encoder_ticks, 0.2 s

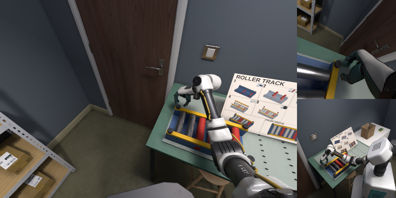R joints 29 26 89 49 -89 -35, 543 -322 96, -1 1 -100, 76 65 0, 33, tips 15 23 124, 24 71 125, 6 70 125, -10 40 66, -22 39 59. Torso joints 448. Base. Camera 73 -22 653, 69 -14 -71, -20 -98 0
2382,2344,3058,2610,1036,1646,33,15,23,124,24,71,125,6,70,125,-10,40,66,-22,39,59,448,0,0,2048

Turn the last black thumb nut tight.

2370,2301,3101,2562,1020,1671,32,16,23,125,23,70,125,6,71,125,-10,40,66,-22,39,59,448,0,0,2048
